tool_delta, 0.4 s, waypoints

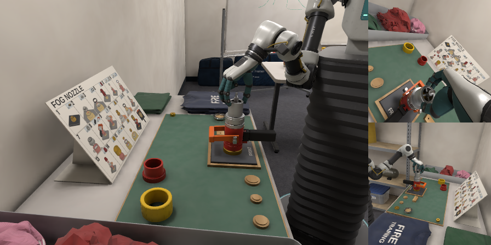R 162 275 760, 0 100 0, -97 0 -26, 40, tips 15 18 124, 24 73 125, 6 73 125, -10 43 56, -22 42 51. Base. Camera 490, -1 42 91, 100 2 0

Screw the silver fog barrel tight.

R501499500500500530485t506530491i498484496m500485495r500500500l500500500 B500500500
